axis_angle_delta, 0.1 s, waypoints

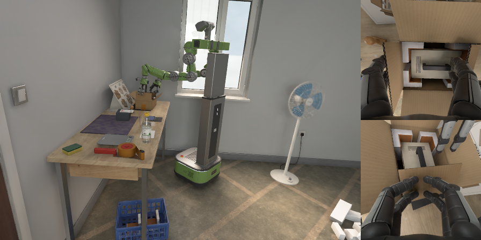R 526 257 147, -5 64 -77, 88 39 27, 8, tips 18 -11 146, 18 13 147, -18 13 147, -18 -13 147. L 497 424 176, 11 9 -99, 59 -81 -1, 126, tips 18 74 147, 18 -75 146, -18 -77 145, -18 74 146. Base. Camera -1229 1847 657, 60 -73 -33, -75 -65 6

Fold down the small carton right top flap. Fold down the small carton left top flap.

right position: 0.4 -0.6 -0.4; rotation: 0.89 0.45 -0.01 2.1; gripper: 1.0; thumb: 0.0 -0.2 0.1; middle: 0.0 0.0 0.0; ring: 0.0 0.0 0.0
left position: 2.8 -3.8 -3.0; rotation: -0.76 0.14 0.63 0.7; thumb: 0.0 0.0 0.0; index: 0.0 0.4 0.1; middle: 0.0 0.5 0.3; ring: 0.0 -0.1 0.0
base: 0.0 0.0 0.0
